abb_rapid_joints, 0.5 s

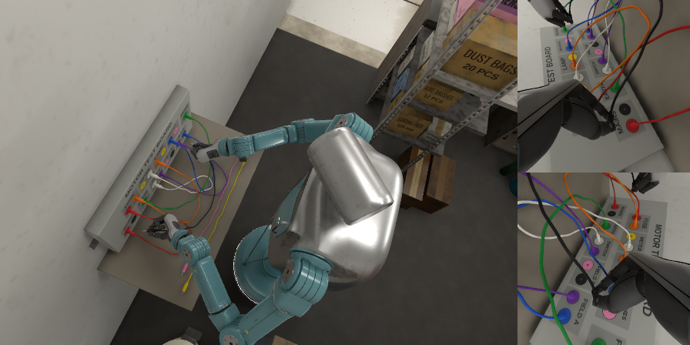R joints 26 24 -44 112 -2 -60 -27, 528 -120 160, 71 -38 -59, 46 89 -2, 1, tips 12 33 125, 19 52 126, 6 45 62. L joints 17 39 -31 116 11 -48 -34, 523 226 153, 73 37 -58, -45 89 1, 1, tips 15 -35 125, 17 -57 126, 6 -45 63. Torso joints 419. Base. Camera 224 421 1346, 3 -42 -91, -92 -37 14
T_ROB_R: MoveAbsJ [26.4,24.0,-44.1,112.2,-2.0,-60.3,-26.5], vmax, fine, tool0;
T_ROB_R: g_MoveTo 0.8;
T_ROB_R: Set_thumb [12.1,33.0,124.7];
T_ROB_R: Set_index [18.8,52.5,126.1];
T_ROB_R: Set_middle [6.5,45.2,62.4];
T_ROB_L: MoveAbsJ [16.9,38.7,-31.3,115.7,11.4,-47.8,-33.9], vmax, fine, tool0;
T_ROB_L: g_MoveTo 0.7;
T_ROB_L: Set_thumb [15.2,-35.2,124.5];
T_ROB_L: Set_index [16.5,-56.8,126.3];
T_ROB_L: Set_middle [6.3,-45.0,62.9];
Set_torso [418.8];
Set_base [0.0,0.0,0.0];

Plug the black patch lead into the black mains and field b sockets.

T_ROB_R: MoveAbsJ [36.8,33.3,-57.2,94.0,27.3,-29.3,-44.1], vmax, fine, tool0;
T_ROB_R: g_MoveTo 0.0;
T_ROB_R: Set_thumb [16.6,47.5,120.6];
T_ROB_R: Set_index [18.6,38.6,120.6];
T_ROB_R: Set_middle [6.4,45.2,62.2];
T_ROB_L: MoveAbsJ [37.8,48.8,-59.1,93.7,52.5,-17.3,-62.3], vmax, fine, tool0;
T_ROB_L: g_MoveTo 0.0;
T_ROB_L: Set_thumb [16.2,-47.6,120.7];
T_ROB_L: Set_index [18.5,-42.4,121.4];
T_ROB_L: Set_middle [6.3,-45.0,63.3];
Set_base [0.2,-0.1,0.0];
